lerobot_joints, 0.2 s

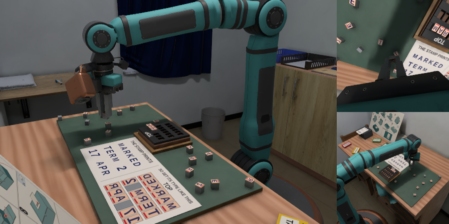R joints 31 -3 102 0 80 -42, 548 -294 89, 0 -1 -100, -19 98 -1, 15. Camera 1077 360 404, -74 -57 -36, -61 79 0
{"j1.pos": 31.0, "j2.pos": -2.8, "j3.pos": 101.8, "j4.pos": -0.3, "j5.pos": 80.4, "j6.pos": -41.9, "grip.pos": 14}

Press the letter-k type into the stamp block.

{"j1.pos": 23.9, "j2.pos": -9.4, "j3.pos": 108.3, "j4.pos": 0.0, "j5.pos": 81.0, "j6.pos": -66.4, "grip.pos": 0}
